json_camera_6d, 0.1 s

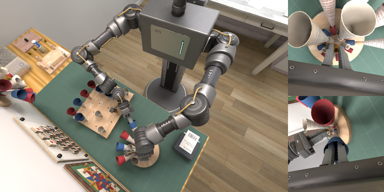R -69 177 822, 39 91 14, -11 -10 99, 10. L -4 315 784, -3 41 91, -3 -91 41, 14. Base. Camera 925, -7 -40 -91
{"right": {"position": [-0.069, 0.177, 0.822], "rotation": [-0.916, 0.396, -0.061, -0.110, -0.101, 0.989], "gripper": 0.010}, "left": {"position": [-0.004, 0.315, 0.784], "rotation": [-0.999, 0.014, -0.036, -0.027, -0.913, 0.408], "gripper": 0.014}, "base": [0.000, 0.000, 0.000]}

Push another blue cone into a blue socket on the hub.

{"right": {"position": [-0.065, 0.186, 0.823], "rotation": [-0.915, 0.399, -0.064, -0.114, -0.102, 0.988], "gripper": 0.011}, "left": {"position": [-0.005, 0.316, 0.786], "rotation": [-0.999, 0.012, -0.035, -0.025, -0.913, 0.408], "gripper": 0.009}, "base": [0.000, 0.000, 0.000]}
